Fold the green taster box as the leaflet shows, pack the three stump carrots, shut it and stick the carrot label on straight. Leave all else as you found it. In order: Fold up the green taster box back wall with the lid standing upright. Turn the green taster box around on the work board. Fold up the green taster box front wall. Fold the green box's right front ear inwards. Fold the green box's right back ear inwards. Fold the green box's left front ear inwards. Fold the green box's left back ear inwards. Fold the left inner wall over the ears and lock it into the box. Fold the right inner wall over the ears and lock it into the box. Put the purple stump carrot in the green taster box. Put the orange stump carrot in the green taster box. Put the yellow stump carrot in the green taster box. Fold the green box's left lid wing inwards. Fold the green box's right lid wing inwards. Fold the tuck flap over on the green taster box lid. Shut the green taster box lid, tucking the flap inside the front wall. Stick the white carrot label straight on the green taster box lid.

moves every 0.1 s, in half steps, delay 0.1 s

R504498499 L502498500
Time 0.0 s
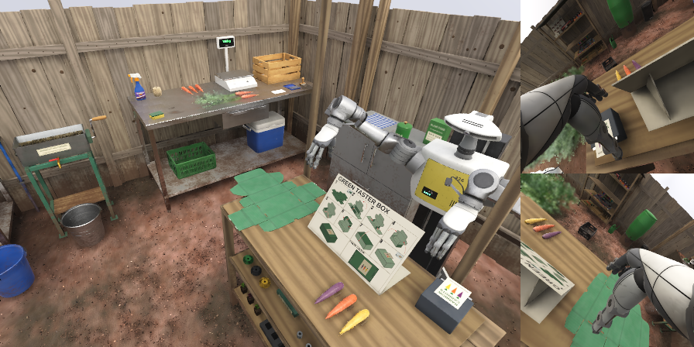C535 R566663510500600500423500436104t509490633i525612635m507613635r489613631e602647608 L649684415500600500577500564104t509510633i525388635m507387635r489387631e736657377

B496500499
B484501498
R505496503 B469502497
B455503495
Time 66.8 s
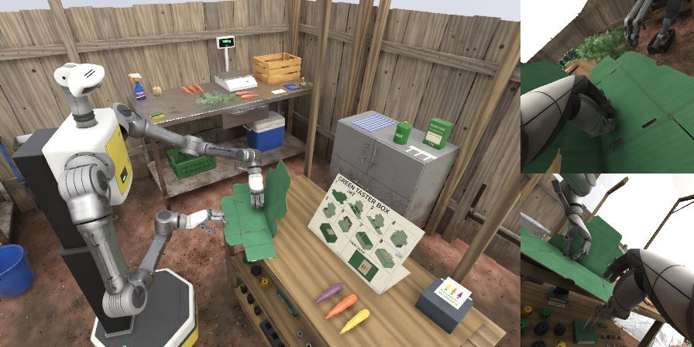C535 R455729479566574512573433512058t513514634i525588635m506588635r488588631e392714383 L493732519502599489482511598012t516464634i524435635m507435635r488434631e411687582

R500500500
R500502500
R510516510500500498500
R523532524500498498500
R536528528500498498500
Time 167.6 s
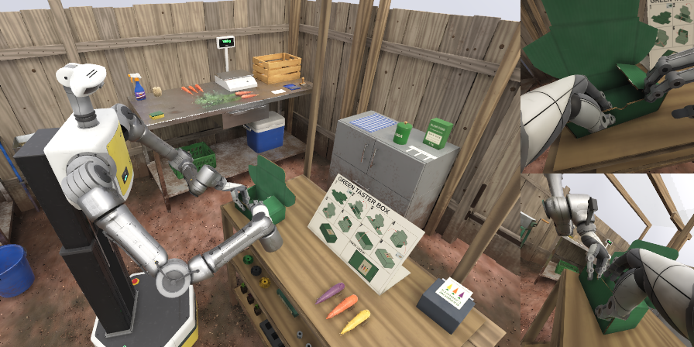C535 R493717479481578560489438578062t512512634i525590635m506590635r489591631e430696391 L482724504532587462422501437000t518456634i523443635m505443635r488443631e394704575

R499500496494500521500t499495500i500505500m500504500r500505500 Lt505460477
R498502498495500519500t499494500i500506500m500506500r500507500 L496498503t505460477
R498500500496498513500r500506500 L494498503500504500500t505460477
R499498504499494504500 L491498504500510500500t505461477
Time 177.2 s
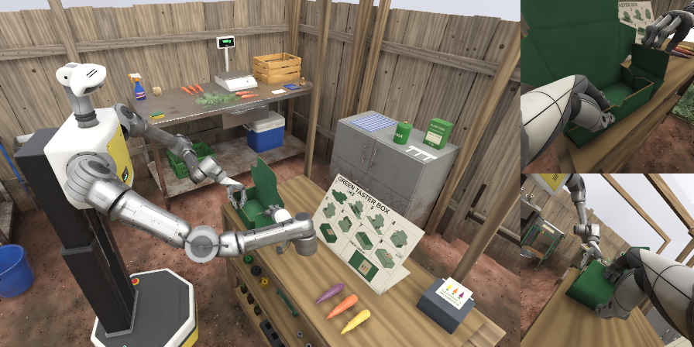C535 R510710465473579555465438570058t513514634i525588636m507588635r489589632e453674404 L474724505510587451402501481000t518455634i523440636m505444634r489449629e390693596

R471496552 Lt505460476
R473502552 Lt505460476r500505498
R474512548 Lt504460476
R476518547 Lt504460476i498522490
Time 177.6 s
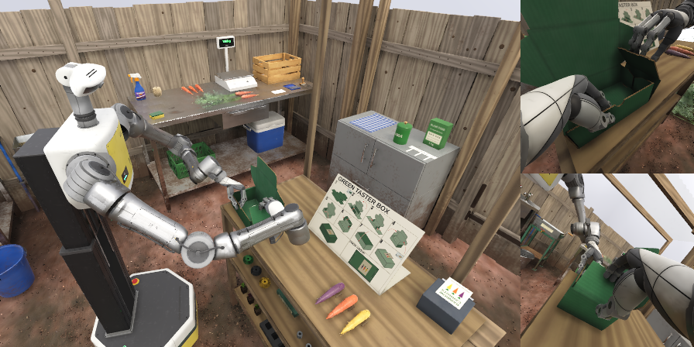C535 R505710475473579555465439571058t513514634i525588635m507588635r489589632e449680405 L474724505510587451402501481000t518455634i523440636m505444634r489449629e390693596

R479530541 Lt504460476
R483536530 Lt504460476
R489524516 Lt504460476r501505497
R495508505 Lt504460476
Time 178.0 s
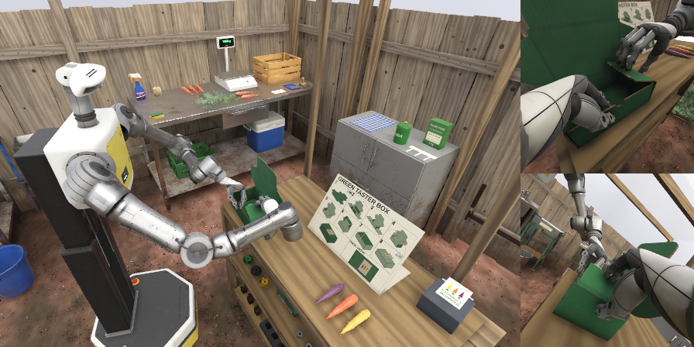C535 R501715484473579556465438570058t513514634i525588636m506588635r489589632e447685408 L474724505510587451402501481000t518454634i522440636m505444634r488449629e390693596

Lt504460476
Lt504460476
Rt500498500i500502500m500501500r500501500 Lt504460476r500504498
R498506498496500499500 Lt504460476
R496512499489500496500t500499500i500499500m500498500r500499500 Lt503460476
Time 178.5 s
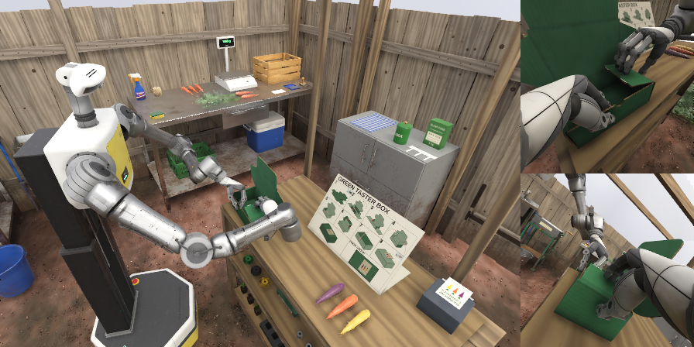C535 R500717484473579556465438570058t513514634i525588636m506589635r489589632e446685409 L474724505510587451402501481000t518454634i522440636m505444634r489449628e390693596

R496514501482500491500t500507500i500496500 Lt503460476
R496512503475500488500t501511499i500493499m500496499r500495500 Lt503460476
R497510505473500487500t500508500i500496500r500494500 Lt503460476
R497508505475500486500t500506500i500496500m500496500r500494500 Lt503460476m501508496
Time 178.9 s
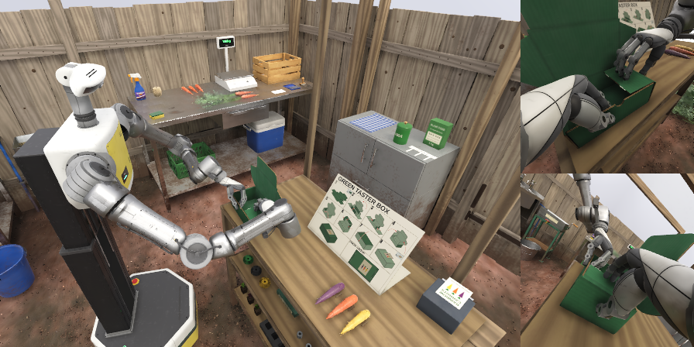C535 R500720484477586546462449577053t513518634i525586635m506588635r489588632e446685407 L474724505510587451402501481000t518454633i522440636m505444634r489449628e390693596

R497508505475500486500t500504500i499496500m500496500r500495500e511486492 Lt503460476
R498508502475500486500t500504499i499494499r500496500e511486496 Lt503461476
R500508500477500488500t499504500m500496500r500496500 Lt503461476
R500508500478500490500t499503500i500495500 Lt503461477m499508497
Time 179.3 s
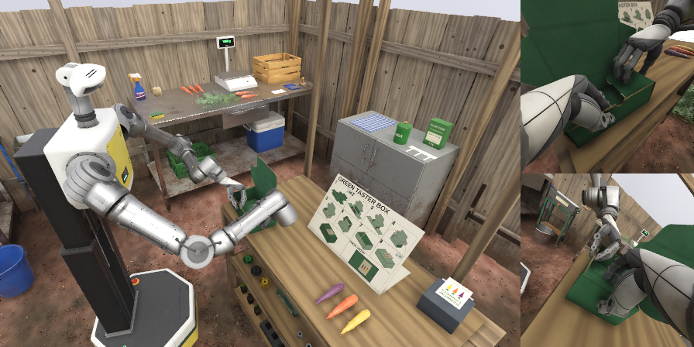C535 R500722484486595528458468585045t514522634i525583635m506585635r489581632e447683405 L474724505510587451402501481000t518454633i522440636m507443634r489449628e390693596

R500508500480500490500t499503500i500495500m500497500r500497500 Lt503461477r500505497
R500508500480500490500t500504499m500497500r500497500 Lt502461477
R500506500482500491500t500504500i500495500m500497500r500498499 Lt502461477m499508496
R502506500484500491500t500504500m500497500r500498499 Lt502461477
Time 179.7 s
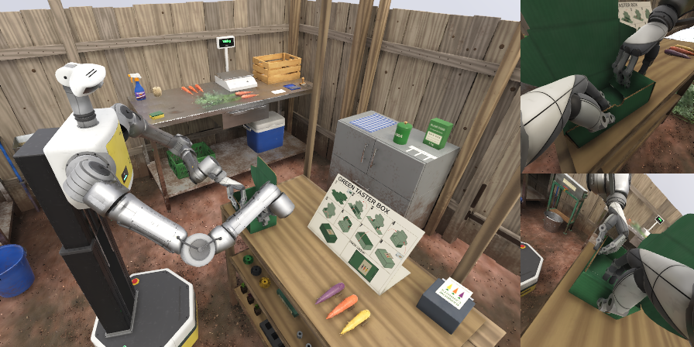C535 R501724484493599514456485589038t515526633i525580635m506581635r489577632e448682405 L474724505510587451402501481000t518454633i522440636m507443635r489449628e390693596

R502506498484500493500t500503500i500496500m500497500 Lt502461477r500504498
R502504498484500493500t500503499i499496499m500497499 Lt502461477
R502504498486500492500t500503499i499495499m500497499 Lt502461477
R501504496491500494500t500503500m500497500 Lt502461477
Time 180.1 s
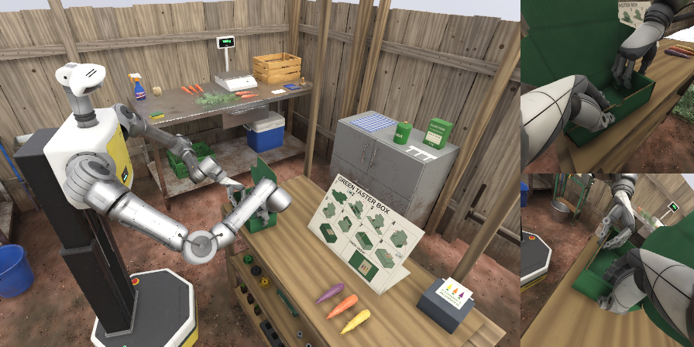C535 R501725483499600502455498589031t515530633i525577635m506578635r489576631e450680406 L474724505510587451402501481000t518454633i522440636m507443635r489448628e390693596

R503502495t499501500 Lt502461477
R503502495502500502500t499501500i500497500 Lt502461477
R503500495507500505500t499501500i500496500m500498500 Lt502461477
R503500493509500504500t499502500 Lt502461477
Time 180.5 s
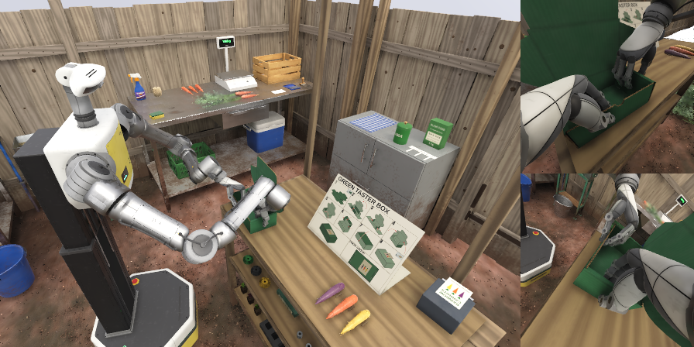C535 R502726482501600499455502589027t516532633i525575635m507576635r489576631e450680406 L474724505510587451402501481000t518454633i522440636m507443635r489448628e390693596

Rt500502500m500497500 Lt502461477
Rt500503499i499495499m500497499 Lt502461477
Rt500504499i499494499m500496499 Lt502461477
Rt500505499i499493499m500496499 Lt501461477
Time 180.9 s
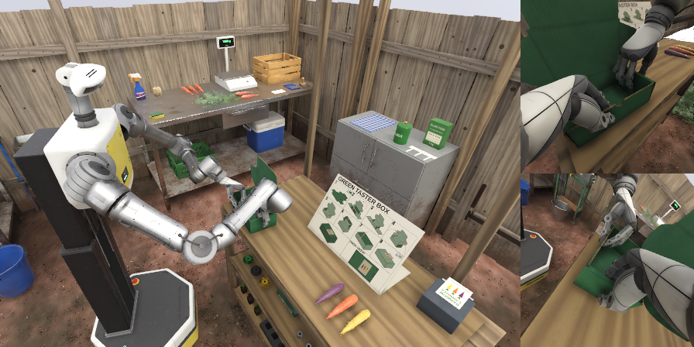C535 R502726482499600503455497589024t516534633i525574635m507575635r489576631e449680406 L474724505510587451402501481000t518454633i522440636m507443635r489448628e390693596

Rt500505499 Lt501461477
Rt500505499i500493498m500496499 Lt501461477
Rt500506499i500492498m500495499r500499500 Lt501461477
Rt500507498i499491498 Lt501461477
Rt500508498i499490498m500495499 Lt501461477i499521491
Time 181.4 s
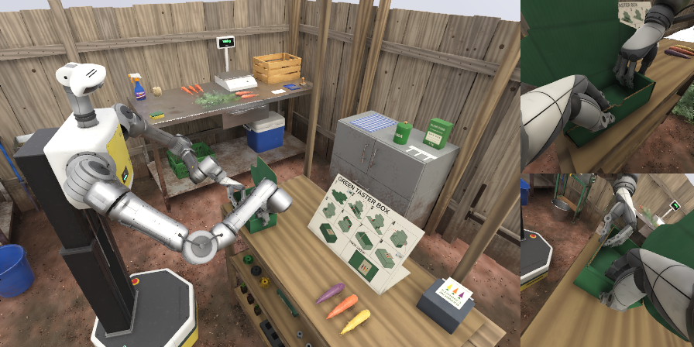C535 R502726482499600503455497589017t517538632i525572635m507572635r489575631e449680406 L474724505510587451402501481000t518454633i522440636m507443635r489448628e390693596

Rt500510497i499489498m500494499r500499500 Lt501461477
Rt500511496i499488497m499494498 Lt501461477
Rt501513496i499487497m499493498r500499500 Lt501461477i500523490m499509496
Rt501514495i498487496m499492497r500498500 Lt501461477
Rt501515495i498486496 Lt500461477i500522490
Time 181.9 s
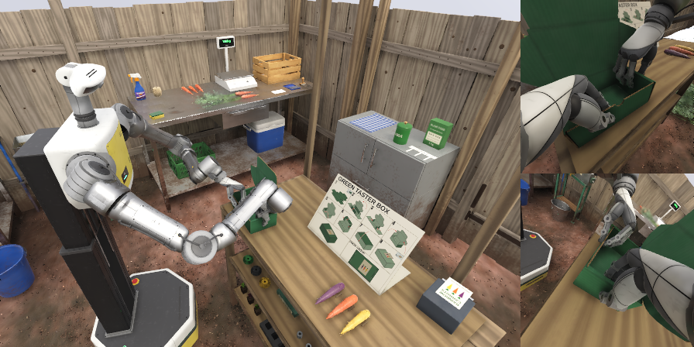C535 R502726482499600503455497589016t517539632i525571636m506572635r489574631e449680406 L474724505510587451402501481000t518454633i521440636m506443635r489448628e390693596

Rt501516494r500498500 Lt500461477i496520491
Rt501517493i499485495r500498500 Lt500461477i496521491
Rt501518493m500492497r500498500 Lt500461477i499522490
Rt501519493i498484495m500491497r500498500 Lt500462477
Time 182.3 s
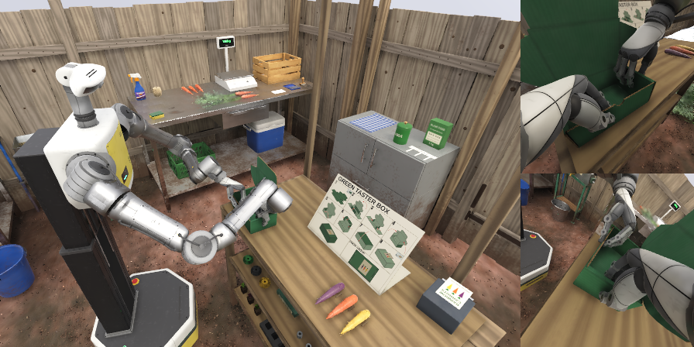C535 R502726482499600503455497589016t517539632i525571636m506571635r489572631e449680406 L474724505510587451402501481000t518454633i521440636m506443635r489448628e390693596

Rt501520492r500498500 L498510500t500462477i501523489
Rt502521491i498483494r500497500 Lt500461477i497521491
Rt502522491m500491497 Lt500461477i496520491
Rt502523490i498482494m500490497r500497499 Lt500461477
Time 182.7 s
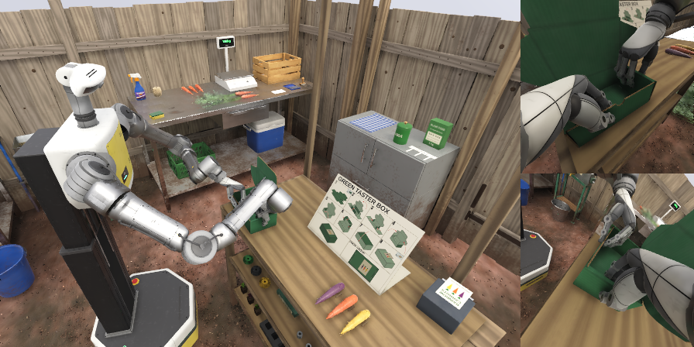C535 R502726482499600503455497589016t517539633i525570636m506571635r489570631e449680406 L474724505510587452402501481000t518454633i525439636m506443635r489448628e390693595

Rt502524490i498481494r500496499 Lt500462477i498521490r500505497
Rt502525489m499490496 Lt500462477i500523490m500509495
Rt502526488i497480493 Lt499462477
Rt503527488m499489496 Lt499462477r500504498
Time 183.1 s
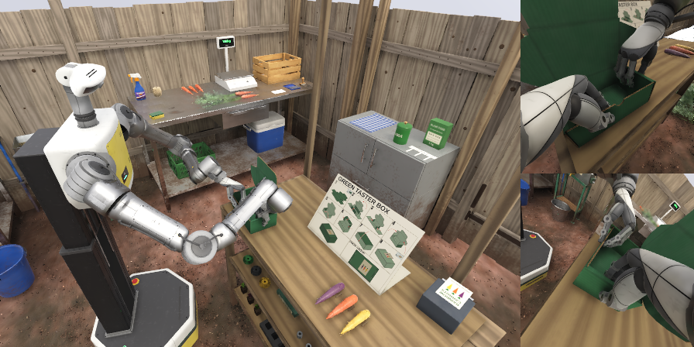C535 R502726482499600503455497589015t517539633i526570636m507570635r489570631e449680406 L474724505510587451402501481000t518454633i521440636m506443635r489448628e390693596

Rt503528487i497480492 Lt499462478i498521491
Rt503530486i498478492m500488496r500496499 Lt499462478
Rt503531485i498478492 Lt499462478
R500500500t503532484m500489496r500497499 Lt499461477i492519492m500508496
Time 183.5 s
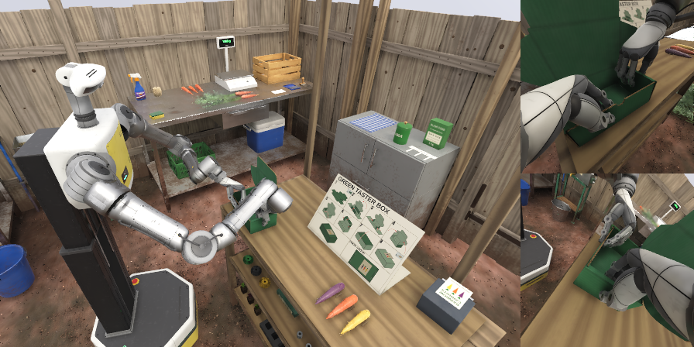C535 R502726481499600503455497589012t517540632i524568635m506568635r489568631e449680406 L474724505510587452402501481000t518454633i530439637m506443634r489448628e390694596

Rt503532484i498481493r500497499 Lt499461477
Rt503531484i498482493m500492497r500497499 Lt500461477
Rt503532483i498481492 Lt499462477i495522490
Rt503533482i497480492m499491497r500498500 Lt499472486i497516494m499506498r500503499
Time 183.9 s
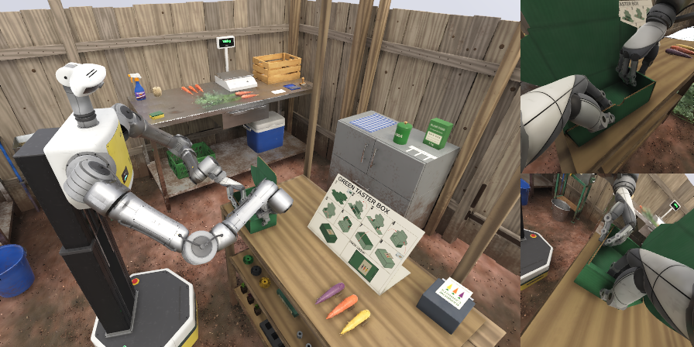C535 R503726481499600502455497589004t518544632i524563634m507564634r489565630e449680406 L474724505510587452402501481000t518454633i525438637m507443635r489448628e390694595

Rt503533481 Lt499492497i500505498m500502499r500501500
Rt503533481r500498500 Lt500501500i500499500m500499500r500499500
Rt503533481m500491496r500497499
Rt503533482i500480491 Li499499500m500499500r500499500
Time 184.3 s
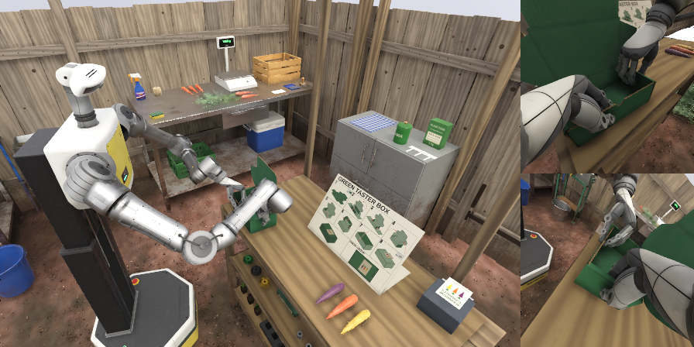C535 R503726481499600502455497589003t518544632i522563635m506564634r489565630e450680406 L474724505510587452402501481000t518456633i526437637m507442634r489447628e390693596

Rt502533482 Lt500500499i500499500m500499500r500499500
Rt502533482r500497499 Lt500502500i500497500m500496500r500496500
Rt502533482 Lt499508500i500494499m500492500r500493501
Rt502533482 Lt498514501i499493499m500489501r500488502
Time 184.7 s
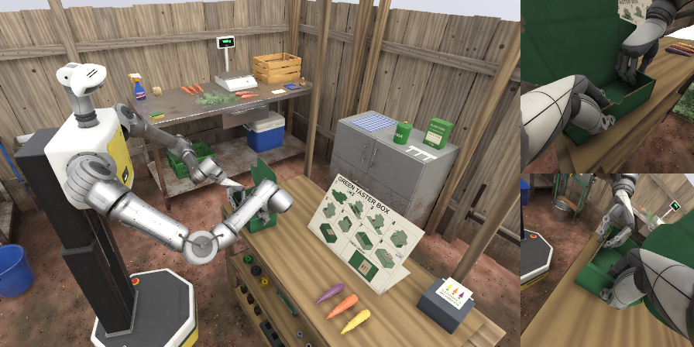C535 R503726481499600503455497589003t518544632i524563635m507564634r489564630e450680406 L474725505510587452402500481004t517457633i525435637m507439635r489444628e390694595

Rt502533482 Lt498514501i499492499m500489501r500484503
Rt502533482 Lt498512501i500492500m499489501r500484502
Rt502533482 Lt499507500i500494500m499493500r500489501
Rt502533482
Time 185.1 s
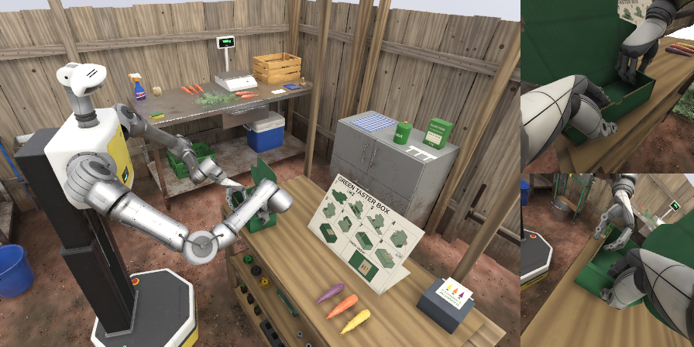C535 R503726481499600503455497589003t518544632i524563635m507564634r489564630e449680406 L474725505510587452402500481031t515473634i525425636m507425636r489426631e390694595

Rt502533482 Lr500498500
Rt501533482
Rt501533482r500496499
Rt501533482
Rt501533482
Rt501533482
Rt501533482
Rt501533482 L498488498t500502500i500498500m500498500r500498500
Rt501533482 L498452498500498500500
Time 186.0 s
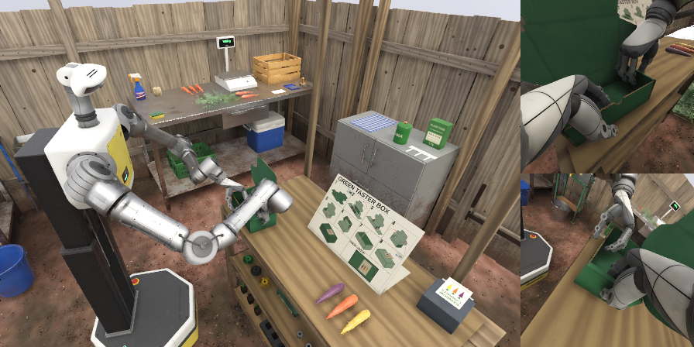C535 R503726481499600503455497589003t518544632i524563635m507564634r489564630e449680406 L474725505510587452402500481036t514475634i525423636m506423635r488423631e390694595

Rt501533482r500496498 L499420496500494500500
Rt500533482 L500422490500482500500t500502500i500499500m500499500r500498500e540484484
Rt500533482 L503438483502470500500t500502500i500499500m500499500r500498500
Rt500533482 L504452479506468499500t500503500i500498500m500498500r500498500
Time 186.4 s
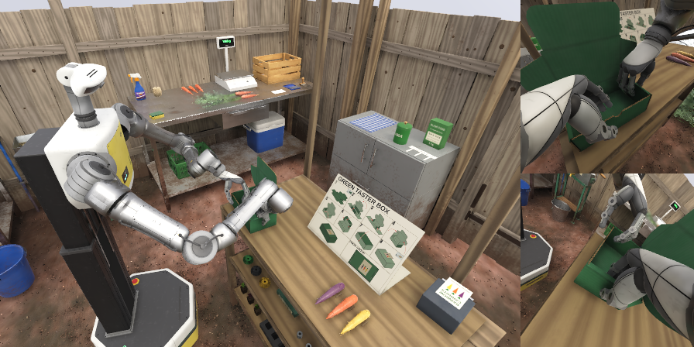C535 R503726482499600503455497589003t518544632i524563635m507564634r489564630e449680406 L474713504513587452403500475040t514477634i525421636m506421635r488421631e395691595

Rt500533482 L504462477509472496500t500502500
Rt500533482 L501478475521484492500m500498500r500499500
Rt500533482 L501494473531496490500t500501500i500499500r500498500
Rt500533482 L501500473535502489500t500501500
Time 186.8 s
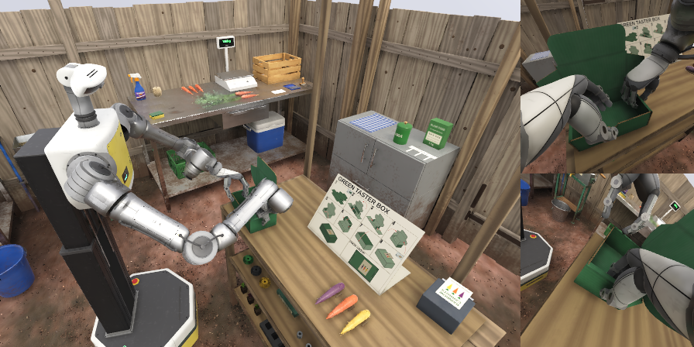C535 R503726481499600503455497589003t518544632i524563635m507564634r489564630e450680406 L476705500524590462410506457044t514479634i525419636m506419635r488419631e404692584

Rt500533482i498481492 L499502474535502489500t500502500i500498500m500499500e544480463
Rt500533482 L499502474535504489500e542478462
Rt500533482 L499502474535504489500m500499500r500499500e539480460
Rt499533482 L499502474533504490500m500499500e535480459
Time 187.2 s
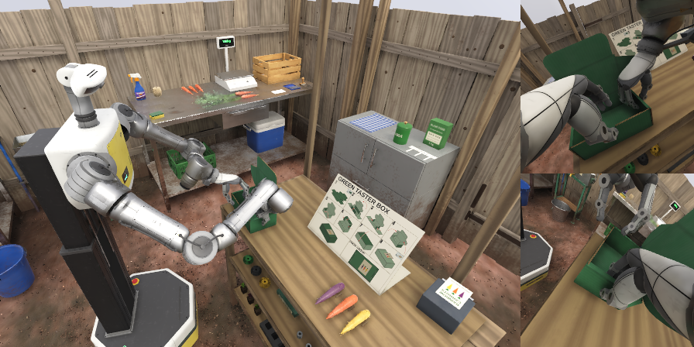C535 R503726482499600503455497589003t518544632i526563635m507564634r489564630e450680406 L476706496531594485410523463047t513481634i525418636m506418636r488417631e413689575

Rt499533482 L501504471533502490500t500502500i500499500m500498500r500498500e534482455
Rt499533482 L507512460530502488500i500498500m500498500r500498500e532486443
Rt499533482 L514520446526500485500e530492429
Rt499533482 L523528429517496483500t499504500i500496500m500496500r500496500e523500414
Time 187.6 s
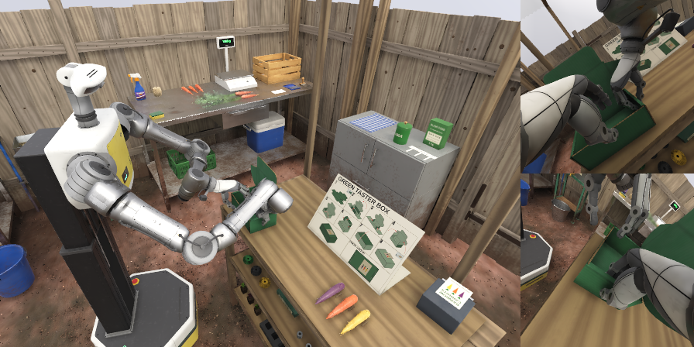C535 R503726481499600503455497589003t518544632i526563635m507564634r489564630e449680406 L478707490538592507412539472050t513482634i525416636m506416636r488416631e420685565

Rt499533482 L525530426509494484500e514504414
Rt499533482 L516520452504498489500
R498498500500500500500t499533482 L503506485499500496500
Rt499533482
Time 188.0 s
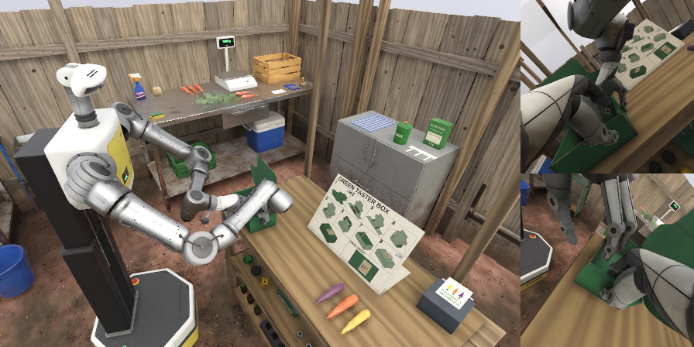C535 R503726481499600503455497589003t518544632i526563635m507564634r489564630e449680406 L483713477548586517418551474057t513486634i525413636m506412636r488412631e423685548

Rt499533482
Rt499533482
Rt499533482
Rt499533482 L498504500
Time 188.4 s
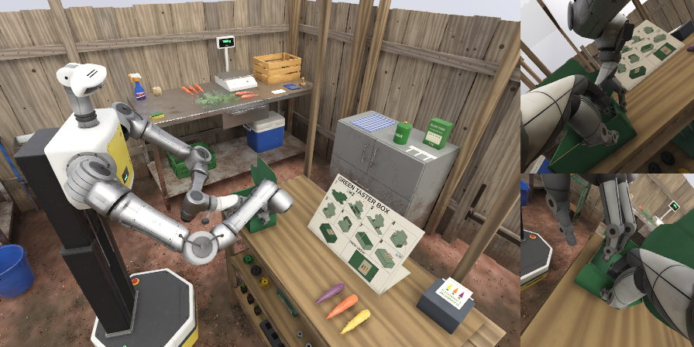C535 R503726481499600503455497589003t518544632i526563635m507564634r489564630e449680406 L483713477547586516418550473057t513486634i525413636m506412636r488412631e423686549

Rt499533482 L498514502
Rt499533482 L497522505
Rt499533482 L497524505
R496500501t499533482 L496522503
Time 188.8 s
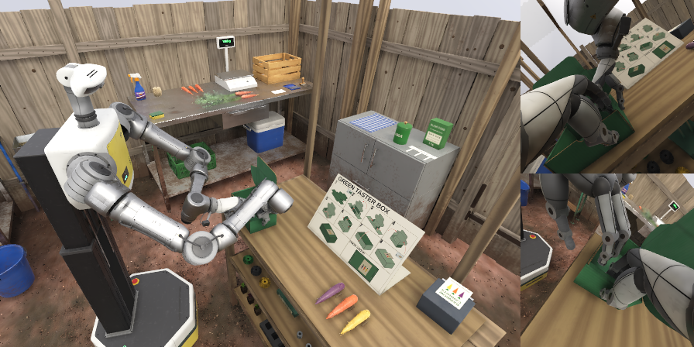C535 R503726481499600503455497589003t518544632i526563635m507564634r489564630e449680406 L483716477547587516418550473057t513486634i525413636m506412636r488412631e422687549

R496502501t498533482r500495498 L496520503
R496504501t498533482 L496520503
R496506501t498532482 L496522503498502500500
R496508501t498533482 L501528504i500503500
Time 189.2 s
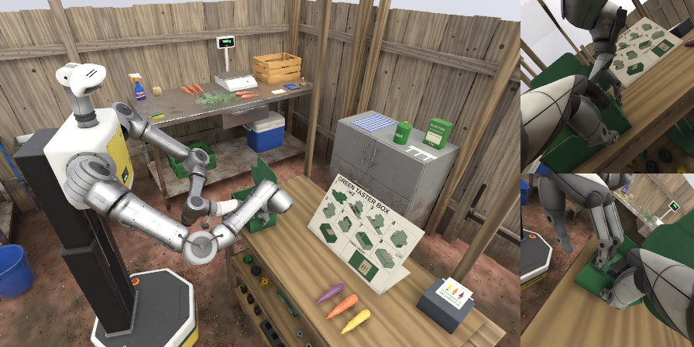C535 R503726481499600503456497590003t518544632i526563635m507564634r489564630e449680406 L482720477549586516418551473059t513486634i525409635m506412636r488412631e421689549

R496510503t498533482 L503532507i500506500e496504503
R498510502t498532482 L503538507i500509500e498504502
R498510500t498532482 L506542509i500513500
Rt498532482i496480491m500492496 L508540509i500516501
